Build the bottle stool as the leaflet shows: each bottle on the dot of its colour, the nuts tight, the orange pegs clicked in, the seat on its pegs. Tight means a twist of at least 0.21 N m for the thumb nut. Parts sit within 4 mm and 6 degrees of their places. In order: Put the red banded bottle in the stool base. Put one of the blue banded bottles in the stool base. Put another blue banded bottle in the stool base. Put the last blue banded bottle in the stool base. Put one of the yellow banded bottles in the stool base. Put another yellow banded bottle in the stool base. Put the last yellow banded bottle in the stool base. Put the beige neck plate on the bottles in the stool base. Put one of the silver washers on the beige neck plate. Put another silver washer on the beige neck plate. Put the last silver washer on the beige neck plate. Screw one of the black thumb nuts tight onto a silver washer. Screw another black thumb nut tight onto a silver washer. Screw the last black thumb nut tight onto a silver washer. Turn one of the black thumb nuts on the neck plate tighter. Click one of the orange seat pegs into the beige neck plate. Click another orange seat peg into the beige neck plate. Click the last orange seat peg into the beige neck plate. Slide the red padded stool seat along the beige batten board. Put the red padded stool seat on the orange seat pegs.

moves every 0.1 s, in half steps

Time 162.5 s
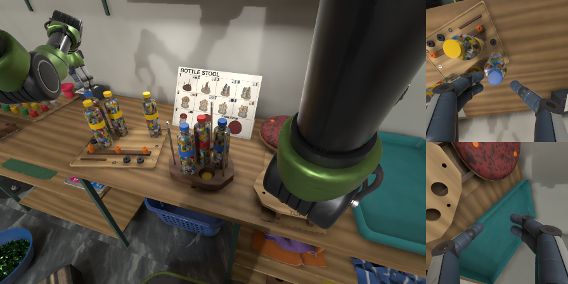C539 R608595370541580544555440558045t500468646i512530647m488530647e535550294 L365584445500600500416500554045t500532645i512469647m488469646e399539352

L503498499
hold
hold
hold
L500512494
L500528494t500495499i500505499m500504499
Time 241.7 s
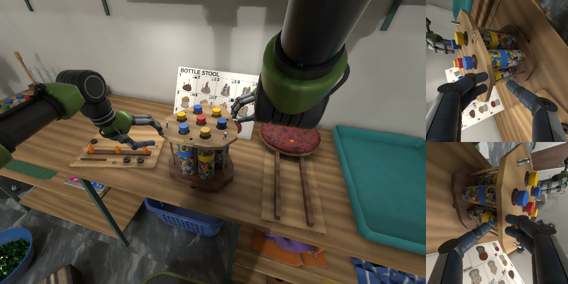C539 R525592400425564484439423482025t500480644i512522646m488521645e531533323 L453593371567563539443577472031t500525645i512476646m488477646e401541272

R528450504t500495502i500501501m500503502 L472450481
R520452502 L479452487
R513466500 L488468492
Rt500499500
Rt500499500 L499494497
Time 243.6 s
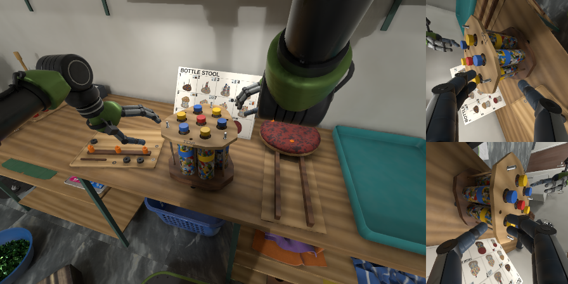C539 R528584400425564484439423482032t500475645i512524647m488524647e533532324 L450585369567563539443577472088t500554650i512449651m488449651e402540269

Lt500528495i500470495m500470495
hold
Lt500506498i500492498
hold
R501498496498502499500 L501498498502502501500m500499500
R510500482495514503500 L502496494505514504500
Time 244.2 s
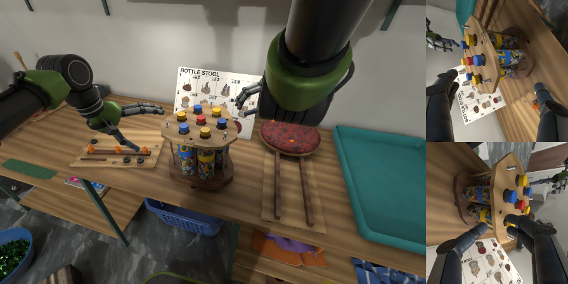C539 R528584400425564484438423482032t500475645i512524647m488524647e533532324 L450585369567563539443577472126t500575645i512426646m488426646e402540269

R523504465492528506500 L505494489513528506500
R545512436487540509500 L509492484520542508500
R565514413484546510500 L514492481524552512500
R576518398484548510500 L515490478526556512500
R577518392484546510500 L517488478526556512500
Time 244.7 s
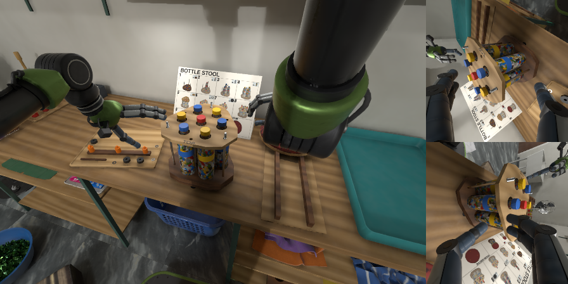C539 R538587387419559501441419507032t500475645i512524647m488524647e535538310 L453583366573563526434575502126t500575645i512426646m488426646e401539268

R577520392486542510500 L518488476526556512500
R577518392487540509500 L517488478528556511500
R577518392487538509500 L515488478528558511500
R577518392487538507500 L516488476526558510500
R577520392487536507500 L518486476526556512500
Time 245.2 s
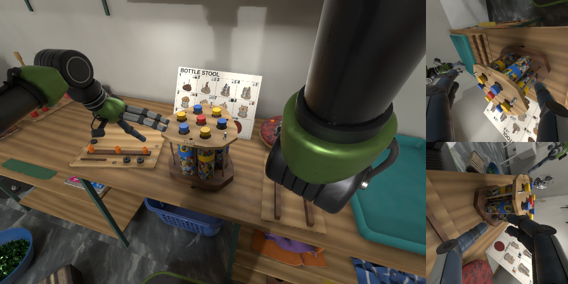C539 R556591364419554522453418532032t500475645i512524647m488524647e534543294 L457581361574567506438564545126t500575645i512426646m488426646e399539268

R579520395487534507500 L518486476526556512500
R579518395487532507500 L520486477527556513500
R577518392487532507500 L518488476528558511500
R577518392487530507500 L518488476526558510500
R577520392490528505500 L518488476526556510500
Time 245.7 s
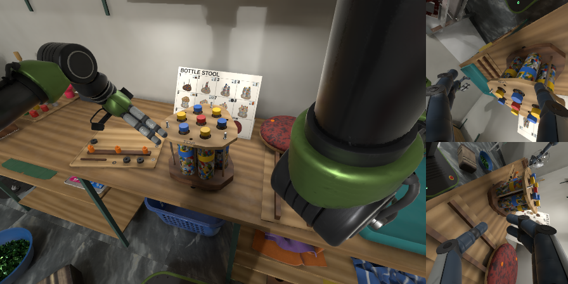C539 R573595341424552538469419549032t500475645i512524647m488524647e535544286 L461579356567574489461547579126t500575645i512426646m488426646e396539269

R579518395490528505500 L518486476526556512500
R577518392490526505500 L518486476526556512500
R579518393490526505500 L518486476526556510500
R579518393491524503500 L517488478526556510500
R579518395491522503500 L514490481522550509500
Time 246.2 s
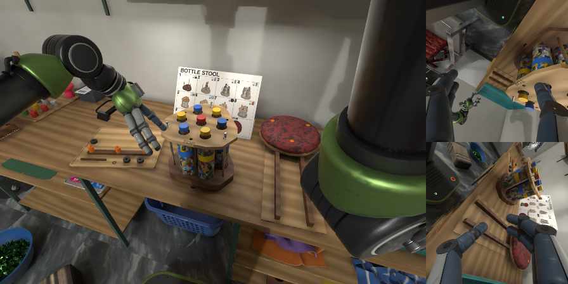C539 R591599318430552550484421560032t500475645i512524647m488524647e544543282 L465576351552582479497527596126t500575645i512426646m488426646e392539272

R579518395491520501500 L510492486519540508500
R576518398491518501500 L505496491511524504500
R571516405493518502500 L501498496506512502500
R558512420493514502500
R544508440496510501500
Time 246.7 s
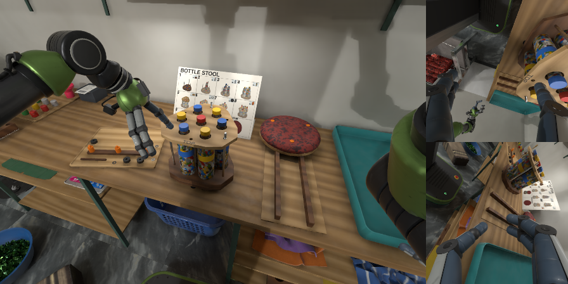C539 R607603297437552557496424565032t500475645i512524647m488524647e559537276 L467575349545586477514519597126t500575645i512426646m488426646e392540274

R523504465
L496500499
hold
hold
R498498499
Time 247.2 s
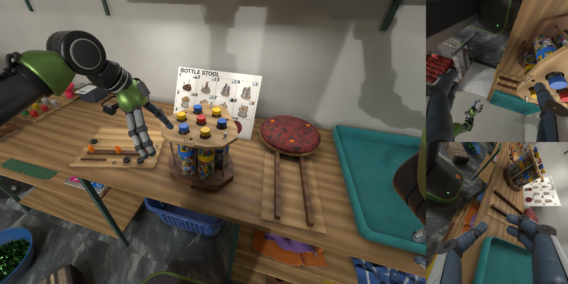C539 R610604293438553557497425566032t500475645i512524647m488524647e562535275 L466575349545586477514519597126t500575645i512426646m488426646e392540274

hold
hold
B502503500
B507512500
B513525500
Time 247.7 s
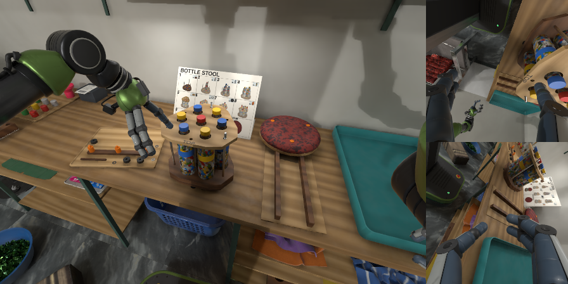C539 R610605293438553558497425566032t500475645i512524647m488524647e560535277 L466575350545586477514518597126t500575645i512426646m488426646e390540276

B520536500
B525545500
B527550499
B527551499
B526547500
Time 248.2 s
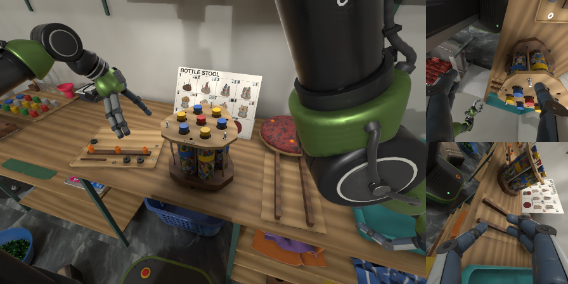C539 R587604313438554557497425566032t500475645i512524647m488524647e539536295 L443575370545586477514519597126t500575645i512426646m488426646e369540294

B523541500
B517531500
B511519500
B504507500
hold
